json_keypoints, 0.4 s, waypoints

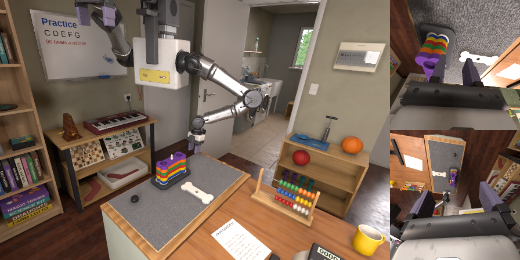R 569 100 818, 0 0 -100, 0 -100 0, 94. L 120 292 186, 13 -5 -99, 32 95 -1, 37. Base. Camera 1116 670 763, -86 -33 -39, -38 92 6
{"right": {"points": [568.7, 99.7, 937.6, 568.8, 156.8, 817.6, 568.7, 42.8, 817.5]}, "left": {"points": [103.8, 298.0, 304.8, 128.8, 318.7, 185.9, 110.8, 265.1, 186.2]}, "base": [0.0, 0.0, 0.000]}

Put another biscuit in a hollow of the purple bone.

{"left": {"points": [-24.6, 383.7, 236.6, 13.2, 400.6, 120.4, -5.1, 347.0, 120.5]}}
